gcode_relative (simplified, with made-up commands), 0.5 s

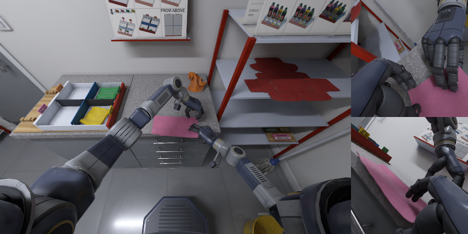R 479 -107 -1, 50 45 -74, 55 49 68, 59, tips 15 10 124, 24 84 125, 6 84 125, -10 40 66, -22 39 59. L 566 -102 51, 0 -1 -100, 7 100 -1, 32, tips 15 -23 124, 24 -70 125, 6 -70 125, -10 -40 66, -21 -39 59. Base. Head 0 52. Camera 109 -1 636, 61 0 -79, 0 -100 0

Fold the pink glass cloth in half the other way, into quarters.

T1 G91 G1 X3.4 Y6.9 Z1.3 A0.0 B0.0 C0.0 S53.3
T1 M100 (thumb) -0.2 5.6 0.3
T1 M100 (index) 0.0 -3.3 0.0
T1 M100 (middle) 0.0 -2.8 0.3
T1 M100 (ring) 0.0 -0.3 -1.2
T2 G91 G1 X0.0 Y0.0 Z0.0 A0.0 B0.0 C0.0 S31.4
